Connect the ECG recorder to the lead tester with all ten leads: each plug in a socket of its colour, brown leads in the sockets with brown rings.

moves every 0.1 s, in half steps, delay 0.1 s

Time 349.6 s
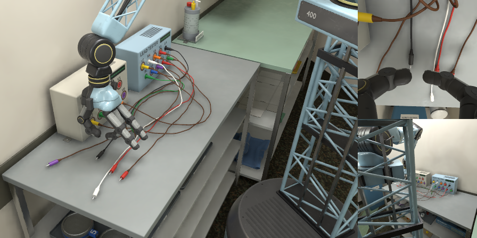C535 R452679477502599487596494472017t500479658i530625657m500519660r470625657e517532540

R488514503500484502500
R494508501500492502500
hold
hold
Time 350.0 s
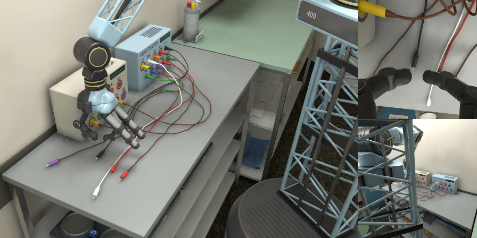C535 R450680478502599487598495480017t500479658i530625657m500519660r470625657e516536540

R500520502500504500500
R500540502500508500500
R502554502500510500500
R502554502500510500500
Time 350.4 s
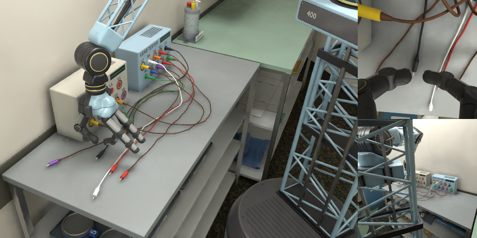C535 R450687478502599487597495476017t500479658i530625657m500519660r470625657e516540539

R504548501
R502538502500504500500
R500526500
R500518500
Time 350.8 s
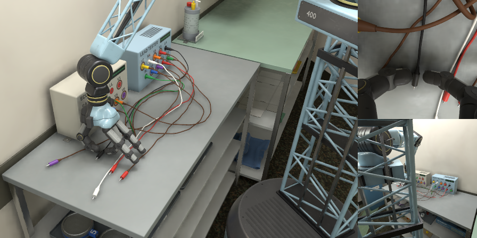C535 R451695478502599487596495473016t500479657i530625657m500519660r470625657e515546538

hold
hold
hold
Rt500501501m500497500
Rt500503501m500495500
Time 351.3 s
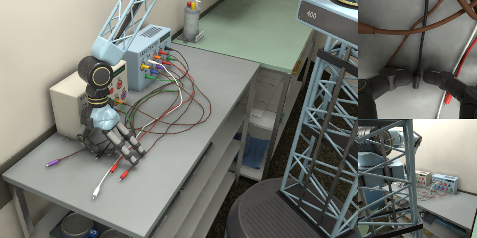C535 R450695478501599487596495473015t500480656i530625657m500518660r470625657e515546537

hold
Rt500503502m500496501
Rt500502502m500496501
Rt500501500i500499501m500495498r500499501
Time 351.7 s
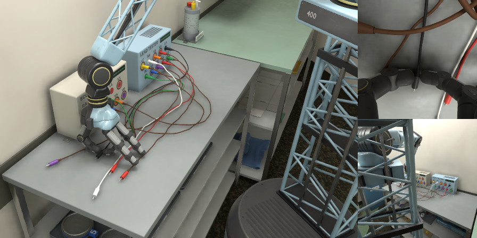C535 R450695478501599487596495473008t500483656i530625657m500514660r470625657e515546537

Rt500509494i500496504m500482488r500496503
Rt500517489i500493506m500471478r500493506
Rt500519488i500491507m500469476r500492506
Rt500520488i500490508m500468476r500492506
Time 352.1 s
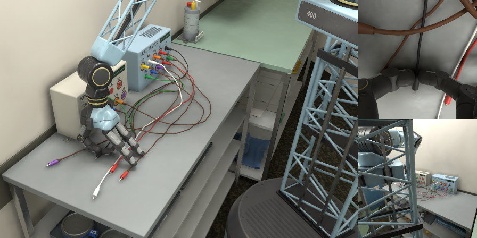C535 R450696478501599487596495473003t500484655i530620661m500511658r470620661e515546537

Rt500520488i500492506r500492506
Rt500521488i500492506m500468476r500492505
Rt500521487m500467475r500492505
Rr500492505
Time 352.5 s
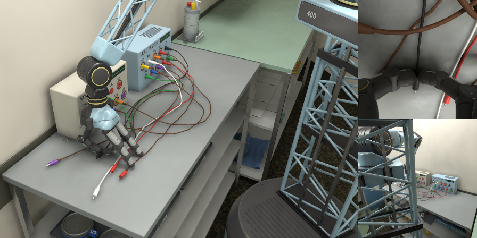C535 R451696478502599487596494473003t500485656i530615665m500511659r470610668e515547538

R500504500t500521487i500493505r500492505
R500500500
R500494500i500493505m500466473r500492505
R498486500t500522486r500492505
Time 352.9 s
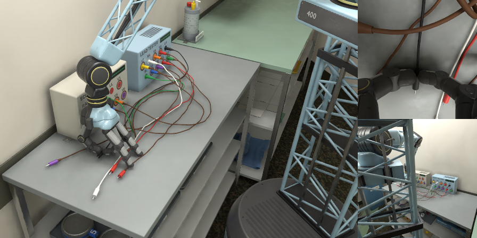C535 R451695478503599486596493473002t500485657i530613667m500511659r470606671e515547538

R498480500r500492504
R498478500t500521487m500467475
R500482500t500518489i500497502m500470479r500494503
R502490500t500515491i500495503m500475483r500491504
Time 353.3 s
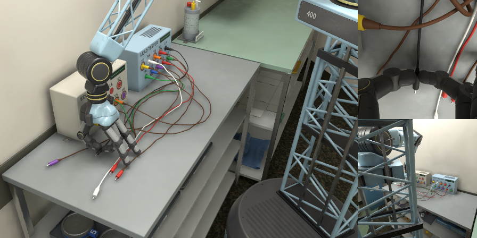C535 R451692478502599487596495473002t500486657i530608670m500511660r470598675e515544538

Rt500512493m500479487
Rt500510494i500499500m500482489r500496501
Ri500501499r500500499
Ri500500499r500503499
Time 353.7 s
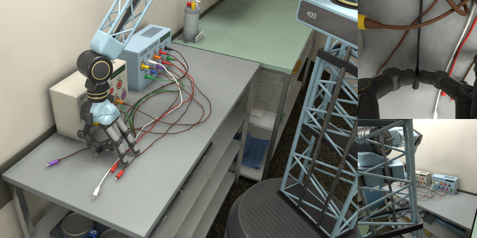C535 R451691478502599487596495473003t500485658i530603673m500511660r470590678e515542538

Ri500497501r500503499
Ri500496502r500503499
Ri500515490r500513493
Ri500521486r500522487
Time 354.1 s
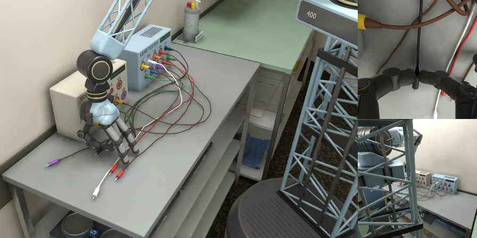C535 R451691478502599487596495473003t500485658i530601673m500511660r470594677e515542538

Ri500521485r500522487
Ri500513489r500519487
Rr500514490
Rr500509492
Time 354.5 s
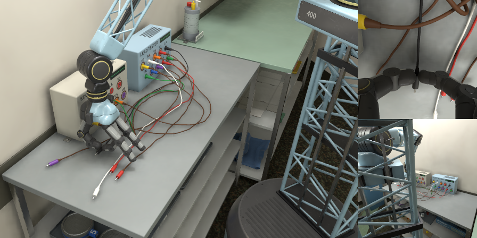C535 R451691478502599487596495473003t500485658i530624658m500511660r470622660e515542538

hold
hold
hold
hold
R505482493500508500500
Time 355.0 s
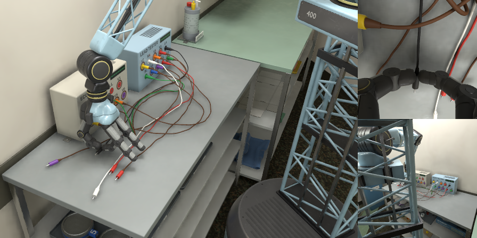C535 R451691478502599487596495473003t500485658i530623658m500511660r470621660e515542538

R512462484502516502500
R517450478502528504500e505434479
R522452479502538502500e508428471
R517454494502548502500e511422462
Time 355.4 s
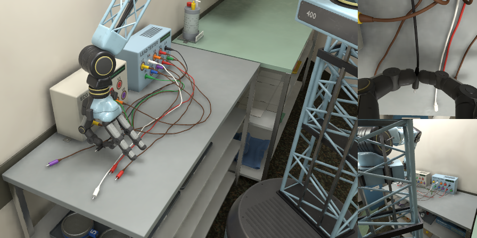C535 R453684475498599487591497459003t500485658i530623658m500511660r470621660e516530534

R511450511504556503500e517414456
R508452531505560505500
R502454548507560505500
R496460561506558503500
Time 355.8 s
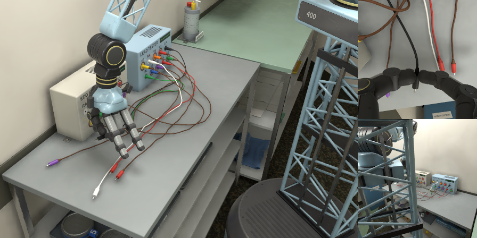C535 R455675477491599491572500431003t500485658i530623658m500511660r470621660e519517528

R494466565506558501500
R496472565506558501500
R500476563508560501500
R503482554508560501500
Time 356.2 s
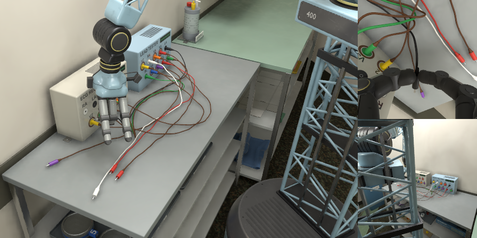C535 R454668491487599499537504407003t500485658i530623658m500511660r470621660e523506522

R506488546508558499500
R508498535506556499500
R511504523506552499500
R514512512506544499500
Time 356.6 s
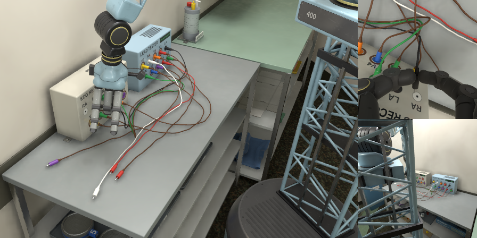C535 R456665501489599509491508401003t500485658i530623658m500511660r470621660e525502511

R511516505504536499500
R502520502502526500500
R496520502502516500500
R496514502
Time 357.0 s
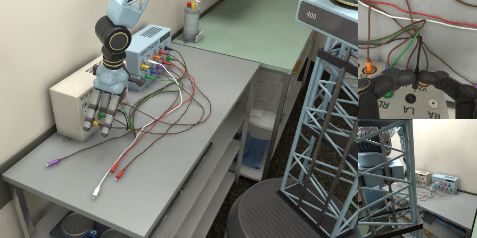C535 R457668502491599513470510405003t500485658i530623658m500511660r470621660e524504506

R500506500
hold
hold
R485498508497506490500
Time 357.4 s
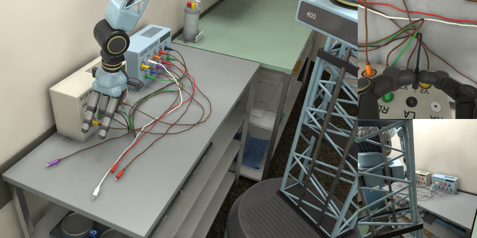C535 R457670503492599514467511406003t500485658i530623658m500511660r470621660e524505505

R470496514494512483500
R464496521494510487500
R471500514
R481500506501500504500
